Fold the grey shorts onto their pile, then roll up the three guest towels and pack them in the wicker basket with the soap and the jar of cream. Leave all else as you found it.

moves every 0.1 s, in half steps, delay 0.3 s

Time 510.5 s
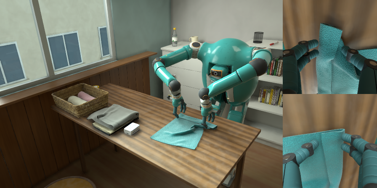C523 R554685596516597518565476572046t500468646i512531647m488531647e523612654 L591684560516597517435524428046t500533646i512469647m488469647e644588537

R496494498486500512500e493484512 L498492497486500512500
R498492497488500510500 L498490497489500509500
R497490495491500508500 L498490497493500507500
R497490495494500506500 L498490497494500506500
R498488497495500503500 L498490497494500506500
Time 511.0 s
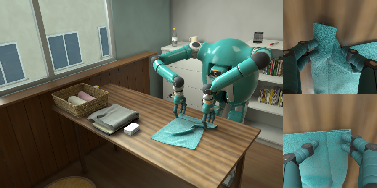C523 R553684595503600504567495574046t500468646i512531647m488531647e520609658 L590683559504600503433505426046t500532646i512469647m488469647e646581537

R503482505497500502500 L502484503
R509478511 L508478512
R520484513 L510482522
R529494515 L513494530
R537500516 L511500538
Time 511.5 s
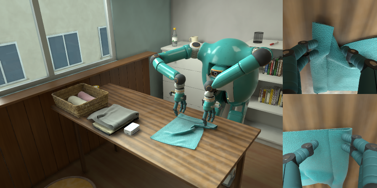C523 R553680595500600500567500574046t500468646i512531647m488531647e520607660 L590679559500600500433499426046t500532646i512469647m488469647e647576538

R540502517 L507500541
R525502510 L506500527
R509500503 L502500511
hold
hold
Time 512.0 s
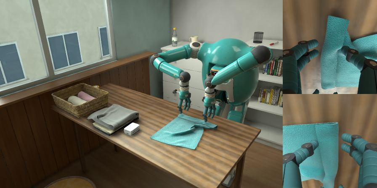C523 R562679599499600500567500575046t500468646i512531647m488531647e520607659 L593678568500600500433499426046t500532646i512469647m488469647e646574539

L492500491498500501500
L482498480497500502500
L473498470493500504500e492496505
L466498463491500508500
L462496460489500509500
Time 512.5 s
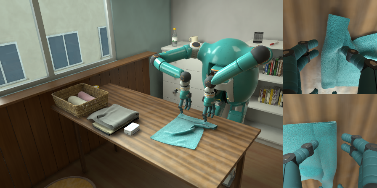C523 R562679599500600500567500575046t500468646i512531647m488531647e520607659 L591678566499600498433498426046t500532646i512469647m488469647e645575539

L464498459489500509500
L465500461491500508500
L464502459491500508500
L461506459489500509500
L460514457489500509500
